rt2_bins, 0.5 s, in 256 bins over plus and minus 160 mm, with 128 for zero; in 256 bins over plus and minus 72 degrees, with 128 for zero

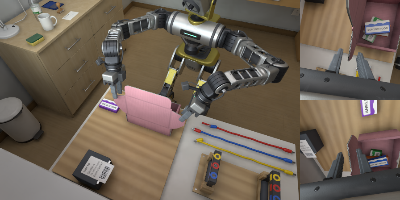R 614 -115 942, 22 15 -96, -96 -16 -25, 31. L 562 187 936, 29 -36 -89, -95 -16 -25, 33. Base. Camera 1007 308 1595, -53 -33 -78, -53 85 -1

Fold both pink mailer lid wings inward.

0 120 128 119 125 141 128 255 122 123 120 126 141 128 255 128 128 128
